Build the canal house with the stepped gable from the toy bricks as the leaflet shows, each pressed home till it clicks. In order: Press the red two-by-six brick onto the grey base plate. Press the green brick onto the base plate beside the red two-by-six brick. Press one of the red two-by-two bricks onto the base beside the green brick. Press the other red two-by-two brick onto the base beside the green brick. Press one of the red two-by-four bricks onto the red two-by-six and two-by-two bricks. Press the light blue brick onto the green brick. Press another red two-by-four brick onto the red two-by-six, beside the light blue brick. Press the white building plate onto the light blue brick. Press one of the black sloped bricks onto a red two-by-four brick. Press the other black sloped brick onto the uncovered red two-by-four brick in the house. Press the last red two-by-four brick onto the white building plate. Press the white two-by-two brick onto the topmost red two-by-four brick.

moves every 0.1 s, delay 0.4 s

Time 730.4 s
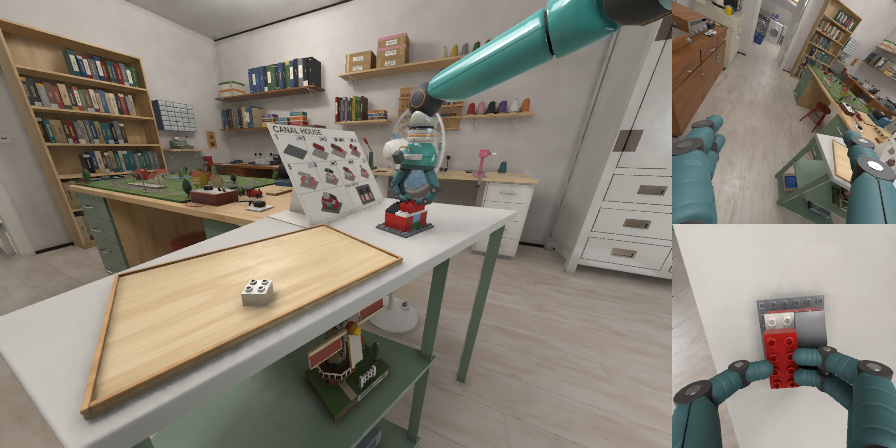C519 R548532388500600500439500579019t500481628i512517629m488517630e589451330 L415454162433537564553463576126t500575645i512426647m488426647e425499111 E455519

R501502499t500508497i500494498m500493498
R501499500t500503499i500498499m500498499
R501498500t500499499i500501500m500501500
R500497500t500497499i500502500m500502500
Ri500503500m500503500
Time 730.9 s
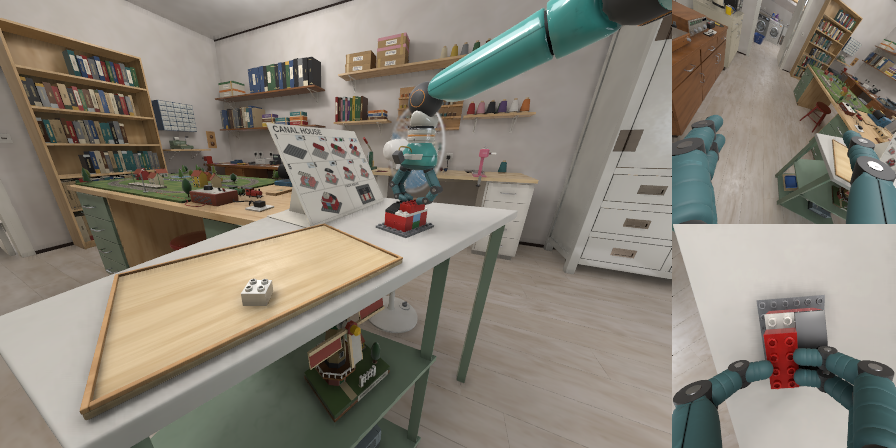C519 R548531388500600499439501579019t500481629i512517629m488517630e589451330 L415454162433537564553463576126t500575645i512426647m488426647e424499111 E455519

Rt500498500i500503500m500503500
Rt500499501i500503501m500503500
hold
Rt500499501m500501501
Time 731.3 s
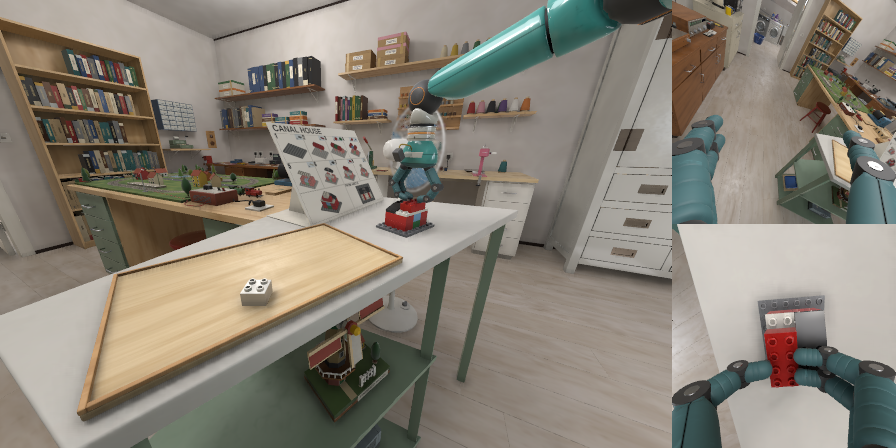C519 R548531388500600499439501579023t500479628i512518629m488518630e589451330 L415453162433537564553463576126t500575645i512426647m488426647e424499111 E455519

R500499499t500498501i500502501m500502501
R496491495501501500500
R489484489503502500500
R479486479510503500500
R472493471517505502500
R470498467521506504500
